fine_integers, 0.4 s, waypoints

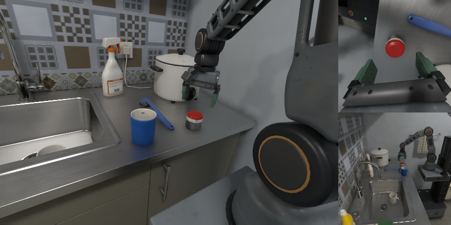R 416 -108 940, -1 -1 -100, 87 49 -1, 94. Camera 20 289 1155, 73 -51 -46, -53 -84 10
41583,-10803,93974,-15814,-27098,139,9387

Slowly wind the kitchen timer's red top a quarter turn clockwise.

41618,-10617,87436,-15819,-27099,142,9387
